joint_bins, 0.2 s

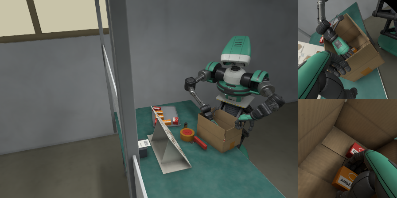R joints 92 12 -98 72 101 -51 -18, 516 101 30, -12 -9 -99, 26 96 -12, 57, tips 15 11 125, 21 82 125, 4 83 125, -13 83 122, -27 85 109. L joints 90 40 -51 47 101 -114 -90, 567 322 218, 1 0 -100, 25 97 0, 40, tips 15 -19 124, 21 -74 126, 4 -74 125, -12 -75 121, -27 -77 110. Torso joints 221. Base. Camera 1767 699 1021, -62 -64 -45, -70 71 -5

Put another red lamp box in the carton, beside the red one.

136 131 134 134 130 119 133 151 128 128 128 128 128 128 128 127 128 128 128 128 128 128 128 128 128 128 128 128 128 128 107 128 128 128 128 128 128 128 128 128 128 128 128 128 128 128 128 128 128 128
